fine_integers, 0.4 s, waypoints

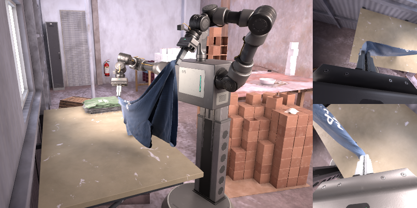R 417 -407 1070, 38 43 -82, 75 -66 0, 2. L 441 196 1344, 50 -15 -85, -28 -96 1, 4. Base. Camera 1244 1032 1467, -60 -75 -27, -78 63 0
41728,-40667,106992,-25286,-11524,-7986,183,44056,19554,134423,29157,-4135,8296,393,0,0,0

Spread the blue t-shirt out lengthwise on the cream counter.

41702,-40764,106882,-25301,-11517,-7989,0,44069,19548,133405,29148,-4126,8315,66,2,0,-1
